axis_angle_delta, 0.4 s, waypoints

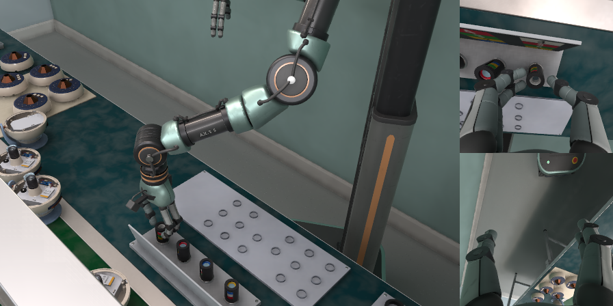R 432 -237 266, 0 0 -100, 0 100 0, 126, tips 0 -75 146, 12 74 147, -12 74 147. L 405 475 56, 0 -1 -100, 89 -46 1, 33, tips 0 26 145, 12 -25 146, -12 -24 147. Base. Camera 61 1229 893, 18 -77 -61, -97 -23 1

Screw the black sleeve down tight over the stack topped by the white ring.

right position: 0.0 0.0 0.0; rotation: 0.64 -0.77 0.01 0.1
left position: 0.0 0.0 0.1; rotation: -0.01 0.01 -1.00 7.0; gripper: 0.8; thumb: 0.0 -1.0 0.0; index: 0.0 1.0 0.0; middle: 0.0 0.6 -0.1
base: 0.0 0.0 0.0
